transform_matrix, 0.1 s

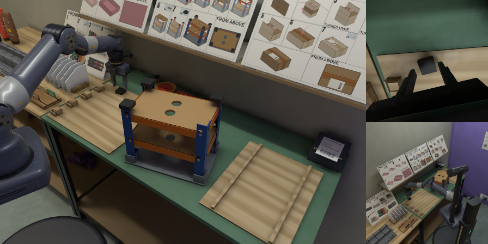R 601 377 49, 0 0 -100, 55 -83 0, 54. Base. Camera 176 -864 817, 43 66 -62, 84 -54 2
matrix: 0.834 0.551 0.002 0.601 0.551 -0.834 -0.003 0.377 0.000 0.004 -1.000 0.049; gripper: 0.054
base: 0.000 0.000 0.000

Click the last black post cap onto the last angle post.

matrix: 0.835 0.551 0.001 0.601 0.551 -0.835 -0.004 0.376 -0.001 0.003 -1.000 0.029
